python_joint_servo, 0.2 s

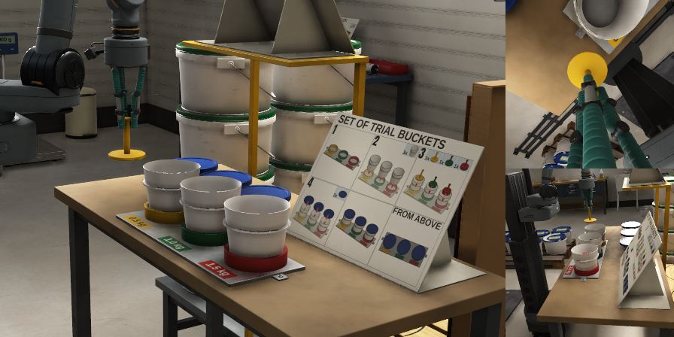R joints 38 -67 6 127 -14 55 21, 408 30 214, 0 0 -100, -12 -99 0, 20. Torso joints 803. Base. Camera -443 -1768 606, 54 80 -25, 83 -56 2
arm.servo_j([0.667, -1.175, 0.099, 2.222, -0.246, 0.958, 0.365])
arm.gripper.move(0.020)
torso.move(0.803)
base.move(0.000, 0.000, 0.000)

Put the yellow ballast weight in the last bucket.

arm.servo_j([0.722, -1.093, 0.058, 2.119, -0.304, 1.128, 0.182])
arm.gripper.move(0.000)
